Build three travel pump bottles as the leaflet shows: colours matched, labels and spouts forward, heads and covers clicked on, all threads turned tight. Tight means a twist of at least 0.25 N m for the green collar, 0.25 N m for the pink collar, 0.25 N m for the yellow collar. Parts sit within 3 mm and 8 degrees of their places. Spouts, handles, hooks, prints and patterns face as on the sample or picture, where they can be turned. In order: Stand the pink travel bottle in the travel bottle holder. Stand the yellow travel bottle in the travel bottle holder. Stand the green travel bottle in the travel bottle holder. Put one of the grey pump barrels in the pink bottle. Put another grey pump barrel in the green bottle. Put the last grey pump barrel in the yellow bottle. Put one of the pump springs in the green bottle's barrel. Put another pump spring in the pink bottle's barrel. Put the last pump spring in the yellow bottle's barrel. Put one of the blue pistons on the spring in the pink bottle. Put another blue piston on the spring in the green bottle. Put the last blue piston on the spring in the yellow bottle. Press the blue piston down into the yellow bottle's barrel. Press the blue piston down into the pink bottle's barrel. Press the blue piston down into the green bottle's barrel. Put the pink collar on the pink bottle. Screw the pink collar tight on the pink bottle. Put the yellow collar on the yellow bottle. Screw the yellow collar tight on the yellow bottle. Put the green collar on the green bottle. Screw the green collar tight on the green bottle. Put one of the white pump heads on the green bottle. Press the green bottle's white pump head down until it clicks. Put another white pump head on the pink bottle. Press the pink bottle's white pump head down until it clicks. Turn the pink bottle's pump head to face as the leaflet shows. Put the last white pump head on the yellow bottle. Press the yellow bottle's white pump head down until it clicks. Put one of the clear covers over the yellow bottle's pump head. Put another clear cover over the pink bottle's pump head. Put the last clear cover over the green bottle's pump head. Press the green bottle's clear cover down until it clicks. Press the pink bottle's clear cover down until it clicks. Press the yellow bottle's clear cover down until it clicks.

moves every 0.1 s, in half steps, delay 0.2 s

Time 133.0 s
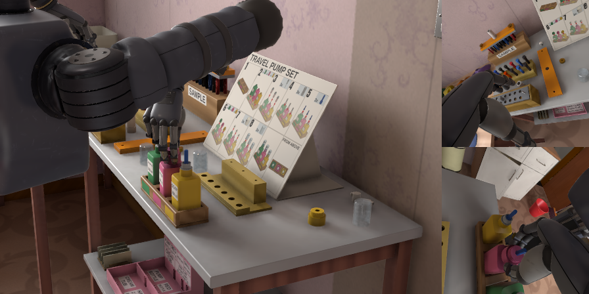C520 R475618568501600500476500403027t515525624i524568625m506568625r490542556l478541551e515543533 L408582647500600500427500431096t515512623i521394624m504394625r487393622l472396602e326581621

R502502500500606502500
R502502500502606501500
R502500500502604501500
R502500500502604501500
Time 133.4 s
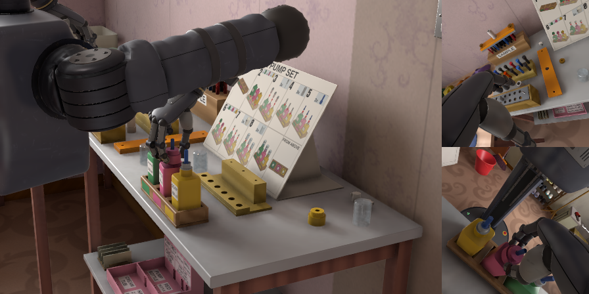C520 R475618568500600499415500448027t515525624i524568625m506568625r490542556l478541551e525545520 L408582647500600500427500431096t515512623i521394624m504394625r487393622l472396602e326581621

R502500500502574501500
R502500500502532501500
Rt501521494m500490496r499501499
hold
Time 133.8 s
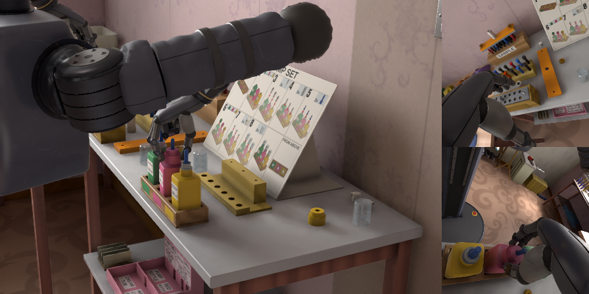C520 R475618568500600500400500506027t515526624i524569625m506568625r490542556l478541551e532542504 L408582647500600500427500431096t515512623i521394624m504394625r487393622l472396602e326581621

R500500500500500500500
Rt501519495i499491498m500491497
Rt501509498i500496499m500496499
Rt500499500i500501500m500501500
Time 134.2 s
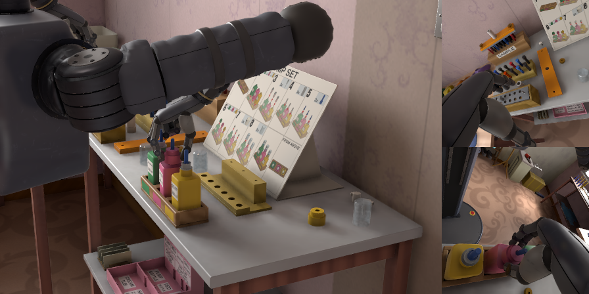C520 R475618568499600500400499507027t515526624i524569625m506568625r490543556l478541551e532542504 L408582647500600500427500431096t515512623i521394624m504394625r487393622l472396602e326581621

Rt500498500i500502500m500502500
Rt500497500i499503500m500503500
Rt500497500i500503500m500503500
hold
Rt500498500i500501500m500502500r500498504l500500503
Rr500499503l500499503
R500500500500470500500r500499506l501498506
R500500500500428500500
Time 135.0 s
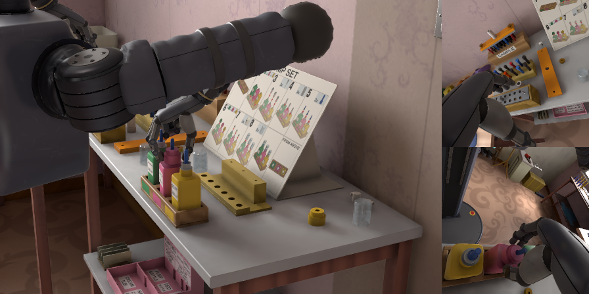C520 R475618568499600500400499507037t515521624i524573625m506573625r490542557l478541552e532542504 L408582647500600500427500431096t515512623i521394624m504394625r487393622l472396602e326581621

R499502502500404500500l500500503
R499500504500398500500r500500502l500500502
R499500502501396498500r500500502e456502579
R498500499501396498500r500500502
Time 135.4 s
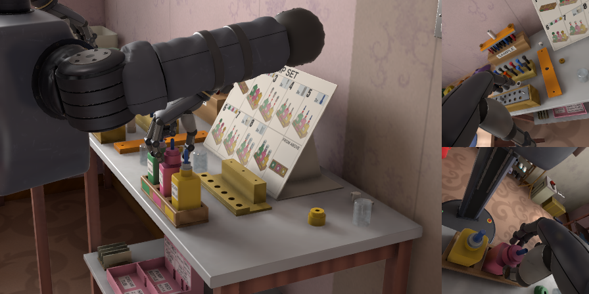C520 R475618568499600500410499456038t515520624i524573625m506574626r490541563l478540558e527546517 L408582647500600500427500431096t515512623i521394624m504394625r487393622l472396602e326581621

R500500498500398498500r500500502l501500501
R500500500500398500500
R498500500500398500500r500499501
R498500500500398498500
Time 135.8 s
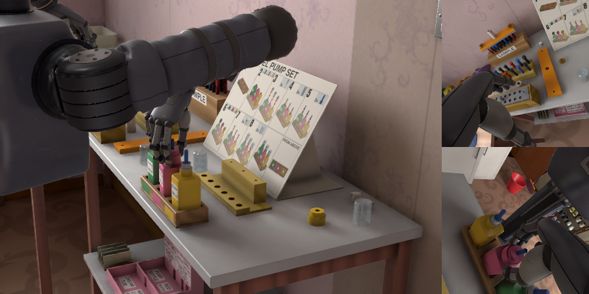C520 R475618568499600501458500409038t515520624i524573625m506574626r490541565l478539559e520546528 L408582647500600500427500431096t515512623i521394624m504394625r487393622l472396602e326581621

R498498500501398498500e466478529
R500498498502398500500
R500500498500398500500
R500500498500398498500
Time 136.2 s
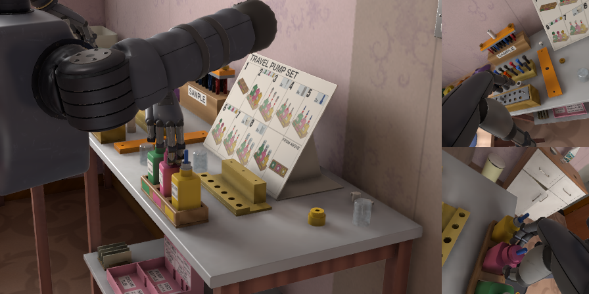C520 R475618568499600500533501405038t515520624i524573625m506574626r490540566l479539559e512544536 L408582647500600500427500431096t515512623i521394624m504394625r487393622l472396602e326581621

R500500498501398498500
R500500498502400500500e502468485
R500500498500428500500
R500500498500470498500
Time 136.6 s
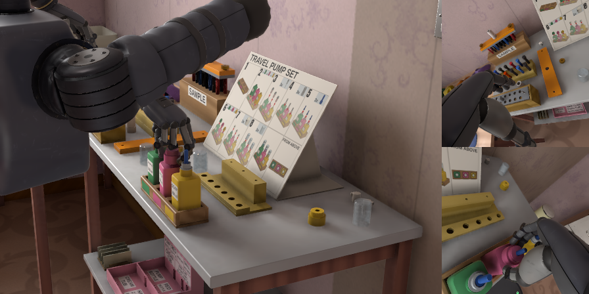C520 R475618568500600501589500455038t515520624i524573625m506574626r490540566l479539559e510539537 L408582647500600500427500431096t515512623i521394624m504394625r487393622l472396602e326581621

R500500500
R500500502500500500500
hold
Rt500502500i500499500m500498500
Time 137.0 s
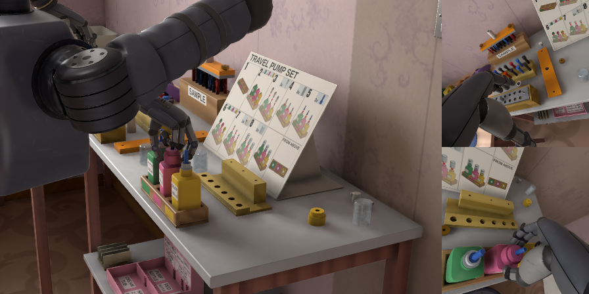C520 R475618568500600500599500486038t515520624i524573625m506574626r490540566l479539559e510536535 L408582647500600500427500431096t515512623i521394624m504394625r487393622l472396602e326581621

Rt500505500i500496500m500495500
Ri500496500m500495500
Rt500505500i500495500m500495500
Rt500499500i500495500m500499500
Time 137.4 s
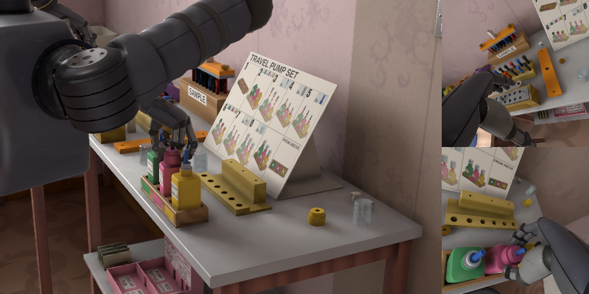C520 R475618568500600501599500486034t515522624i524572625m506571626r490540566l479539559e510536535 L408582647500600500427500431096t515512623i521394624m504394625r487393622l472396602e326581621

Rt501511497i499495499m500494498
Rt503529490i498488496m500487494r500500497l500500498
Rt504540484i498483494m500482492
R498500500500502500500t504538484i498482494m499482492r500500497l501500497
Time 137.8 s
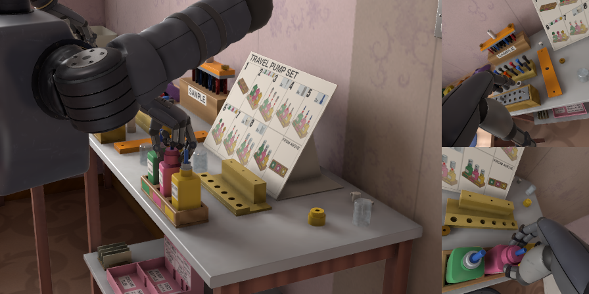C520 R475618568500600501599500486029t515524624i524568625m506568625r490540566l479539559e510536535 L408582647500600500427500431096t515512623i521394624m504394625r487393622l472396602e326581621

R500500500500532500500t505539483i498480494m499481492r500500497
R500500500500572502500t505539482i497480493m499480491l501501498
R500500502499596502500r500500497l500500498
R500500502498602500500t506540482i496479493m500479491l500500498
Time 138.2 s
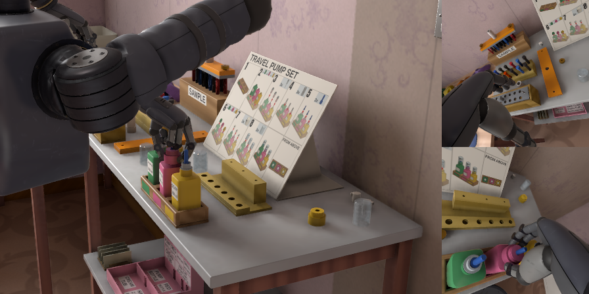C520 R475618568500600501595500469026t515526624i525568625m505568625r490540562l479539556e510537536 L408582647500600500427500431096t515512623i521394624m504394625r487393622l472396602e326581621

R500498500498602500500t506542480i496478492m500478490r500501497l500500498
R502498500500600500500l500501498
R502498500500572500500r500501498l500501498
R500500500500530500500r500501498
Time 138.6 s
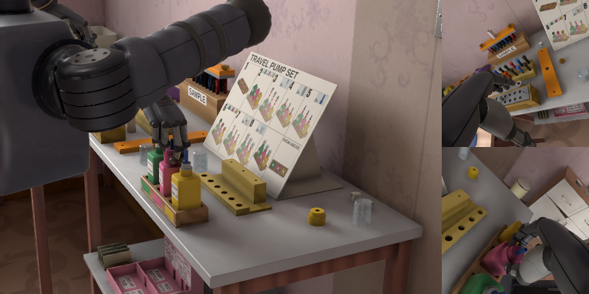C520 R475618568500600500540500408026t515526624i523569625m505567625r490541558l478540553e511544537 L408582647500600500427500431096t515512623i521394624m504394625r487393622l472396602e326581621

R500500500500506500500
Rr500501499l500501499
hold
R500500500500532502500
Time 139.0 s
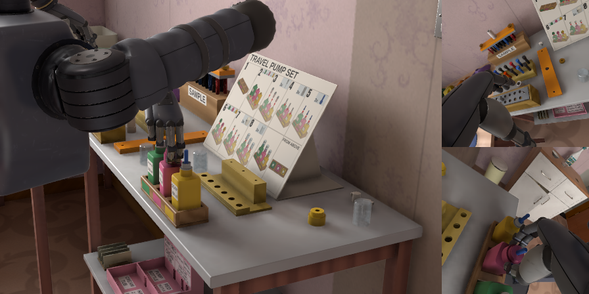C520 R475618568500600500527500404026t515526624i523569625m505567625r490541557l478541552e512545536 L408582647500600500427500431096t515512623i521394624m504394625r487393622l472396602e326581621

R502500500500574502500t505542480m501479491r499501499e523506478
R502500500500568500500
R502500500500532500500
hold
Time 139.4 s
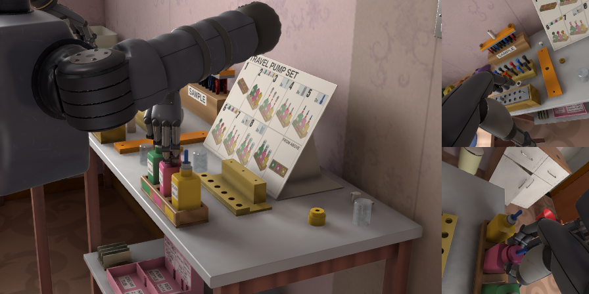C520 R475618568499600500494500400026t515526624i523568625m506567625r490542556l478542551e514546534 L408582647500600500427500431096t515512623i521394624m504394625r487393622l472396602e326581621

hold
hold
R500498500
R500498500500502500500
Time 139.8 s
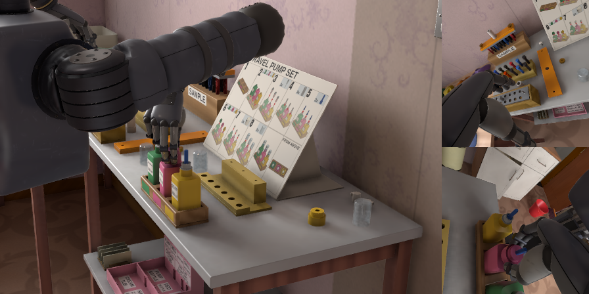C520 R475618568499600500487500401027t516526624i523568625m507568625r489543556l478542551e516546533 L408582647500600500427500431096t515512623i521394624m504394625r487393622l472396602e326581621

R500500500500532500500
R500500500500574500500
R502500500500568500500
R502500500500532500500
R500500500
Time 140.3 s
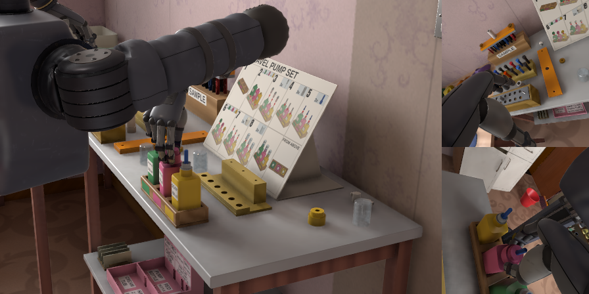C520 R475618568500600500462500408027t515526624i523568625m507568625r489543556l478542551e519547529 L408582647500600500427500431096t515512623i521394624m504394625r487393622l472396602e326581621

hold
hold
R502500500500544500500
R502500500500582500500
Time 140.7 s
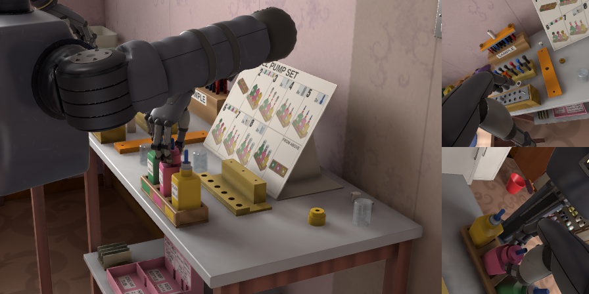C520 R475618568500600500449500414027t514526624i523568625m507568625r489543556l478542551e521547527 L408582647500600500427500431096t515512623i521394624m504394625r487393622l472396602e326581621

R502500500500564502500
Rm497477489
hold
Rt514542480i498480493m498475489
